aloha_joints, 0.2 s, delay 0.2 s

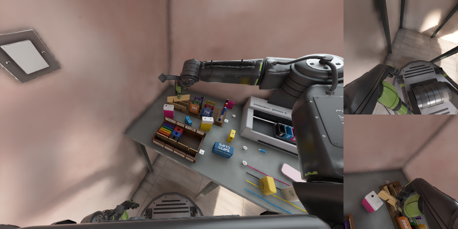R joints 104 24 -107 91 66 -61 70, 585 -57 955, 3 0 -100, 99 11 3, 0, tips 16 41 123, 24 53 125, 6 53 125, -10 43 56, -22 41 51. L joints -44 12 5 107 42 -55 7, 109 187 555, -40 -54 -74, -85 -8 52, 96, tips 15 12 123, 21 -106 124, 4 -106 125, -13 -107 122, -28 -104 102. Torso joints 376. Base. Head -2 48. Camera 100 -2 1343, 67 -2 -74, -3 -100 0
[-0.764, 0.215, 0.079, 1.860, 0.728, -0.964, 0.123, 1.00, 0.015, 0.012, 0.123, 0.021, -0.106, 0.124, 0.004, -0.106, 0.125, -0.013, -0.107, 0.122, -0.028, -0.104, 0.102, 1.815, 0.427, -1.870, 1.589, 1.146, -1.063, 1.226, 0.00, 0.016, 0.041, 0.123, 0.024, 0.053, 0.125, 0.006, 0.053, 0.125, -0.010, 0.043, 0.056, -0.022, 0.041, 0.051, 0.376, 0.000, 0.000, 0.000, -0.034, 0.834]

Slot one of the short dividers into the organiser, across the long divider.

[-0.764, 0.215, 0.079, 1.861, 0.727, -0.964, 0.124, 1.00, 0.015, 0.012, 0.123, 0.021, -0.106, 0.124, 0.004, -0.106, 0.125, -0.013, -0.107, 0.122, -0.028, -0.104, 0.102, 1.849, 0.525, -1.868, 1.801, 1.173, -0.952, 1.042, 0.00, 0.023, 0.084, 0.094, 0.017, 0.028, 0.112, 0.004, 0.030, 0.110, -0.010, 0.043, 0.055, -0.022, 0.041, 0.050, 0.376, 0.000, 0.000, 0.000, -0.034, 0.834]
